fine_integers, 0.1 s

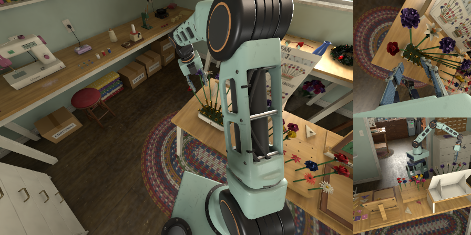R 553 213 296, 19 -37 -91, 44 -80 42, 57. Base. Camera -13 157 787, 54 18 -82, 32 -95 0
55314,21344,29585,26357,6704,1323,5710,0,0,0

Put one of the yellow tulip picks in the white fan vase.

53289,16659,29670,26870,6819,1281,5710,5,3,0
